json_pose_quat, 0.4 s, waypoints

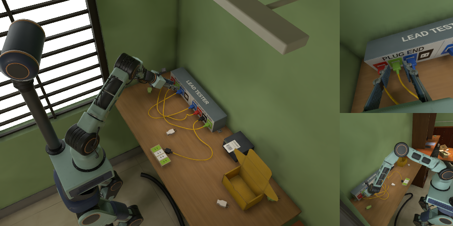R 678 301 66, 75 -3 -66, -4 -100 0, 44. Base. Camera -63 -806 1378, 35 54 -76, 85 -53 1
{"arm": {"position": [0.678, 0.301, 0.066], "rotation": [0.009, 0.912, -0.017, 0.411], "gripper": 0.044}, "base": [0.000, 0.000, 0.000]}

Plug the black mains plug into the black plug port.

{"arm": {"position": [0.612, 0.218, 0.138], "rotation": [-0.050, 0.923, 0.190, 0.332]}, "base": [0.000, 0.000, -0.001]}
